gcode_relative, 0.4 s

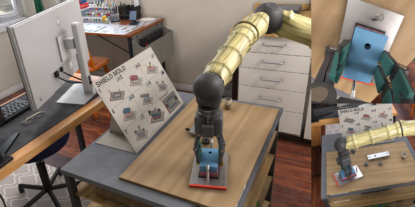R 560 338 79, 0 0 -100, -93 -38 0, 53. Camera 176 1083 698, 55 -70 -46, -81 -58 -9

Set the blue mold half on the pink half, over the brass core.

G91 G1 X0.1 Y0.1 Z1.1 A0.0 B0.0 C-0.5 S68.5
